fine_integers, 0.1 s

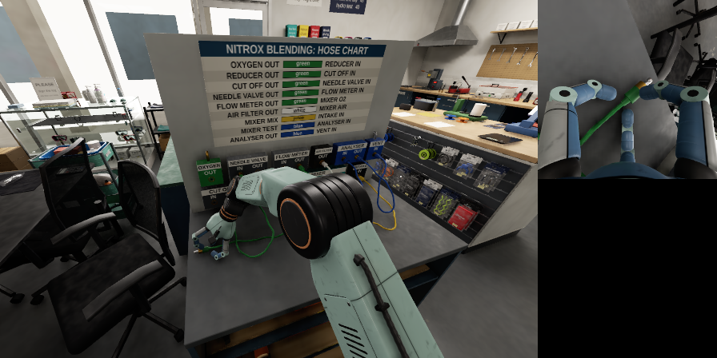R 550 248 9, -2 53 -85, 85 46 26, 36, tips 0 -25 132, 23 13 133, -22 13 133. Base. Head -17 32. Camera 68 183 562, 81 -25 -52, -30 -95 0
54968,24812,879,-13450,-24306,-6786,3559,0,-2521,13223,2275,1332,13285,-2223,1313,13262,0,0,0,-3026,5529

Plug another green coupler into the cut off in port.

54985,24825,708,-13439,-24315,-6822,2869,0,-2121,13323,1775,1032,13285,-1823,1013,13262,9,1,0,-3019,5531
